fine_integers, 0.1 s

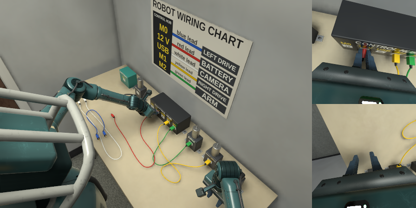R 497 -158 133, -2 -1 -100, 0 100 -1, 34. L 637 402 54, 67 1 -74, -3 -100 -4, 12. Base. Camera 127 -290 954, 43 57 -70, 80 -60 0
49720,-15842,13284,46,-31261,81,3384,63659,40210,5433,-29091,626,-11170,1163,0,0,0

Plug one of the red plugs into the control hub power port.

49882,-15845,13224,71,-31229,59,3384,63884,40050,5521,-29197,499,-11480,0,-4,2,1
